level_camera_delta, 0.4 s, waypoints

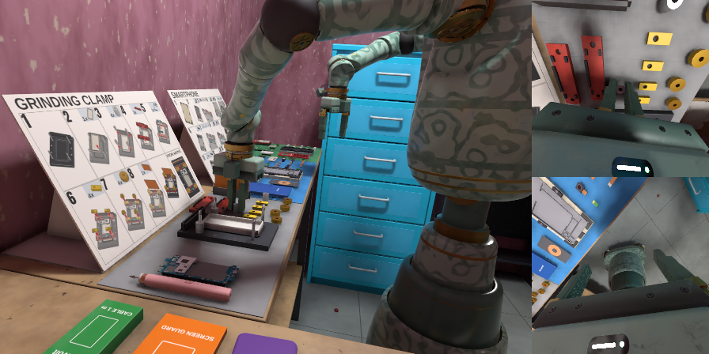R 236 160 1166, 0 100 0, 70 0 71, 110. L -50 293 783, 0 100 0, 92 0 -38, 15. Base. Camera 310, 2 27 96, 100 -7 0

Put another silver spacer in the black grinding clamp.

R500500500 L502483496500500500495 B500500500
